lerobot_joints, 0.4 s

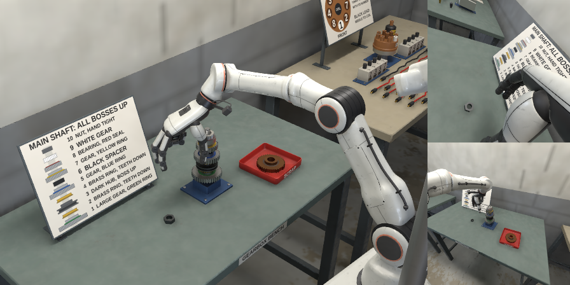R joints -4 34 70 16 75 -91, 726 176 188, -7 3 -100, 48 88 -1, 103, tips 21 5 177, 34 128 178, 9 129 178, -14 57 94, -31 56 84. Torso joints 523. Base. Camera -439 1083 1202, 63 -56 -54, -66 -75 1
{"j1.pos": -3.6, "j2.pos": 33.7, "j3.pos": 69.8, "j4.pos": 16.1, "j5.pos": 74.6, "j6.pos": -90.6, "grip.pos": 75, "thumb_x.pos": 21.4, "thumb_y.pos": 4.6, "thumb_z.pos": 176.7, "index_x.pos": 33.9, "index_y.pos": 128.5, "index_z.pos": 178.5, "middle_x.pos": 8.8, "middle_y.pos": 128.6, "middle_z.pos": 177.6, "ring_x.pos": -13.9, "ring_y.pos": 57.0, "ring_z.pos": 94.0, "little_x.pos": -30.6, "little_y.pos": 55.9, "little_z.pos": 84.1, "t1.pos": 523.4, "forward.pos": 0.0, "left.pos": 0.0, "turn_left.pos": 0.0}

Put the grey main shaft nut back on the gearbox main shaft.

{"j1.pos": -8.7, "j2.pos": 38.8, "j3.pos": 73.4, "j4.pos": 21.4, "j5.pos": 69.5, "j6.pos": -104.3, "grip.pos": 75, "thumb_x.pos": 21.4, "thumb_y.pos": 4.5, "thumb_z.pos": 176.7, "index_x.pos": 33.9, "index_y.pos": 129.1, "index_z.pos": 178.5, "middle_x.pos": 8.8, "middle_y.pos": 128.6, "middle_z.pos": 177.6, "ring_x.pos": -13.9, "ring_y.pos": 56.7, "ring_z.pos": 93.9, "little_x.pos": -30.1, "little_y.pos": 55.9, "little_z.pos": 83.5, "t1.pos": 523.4, "forward.pos": 0.1, "left.pos": 0.0, "turn_left.pos": 0.0}
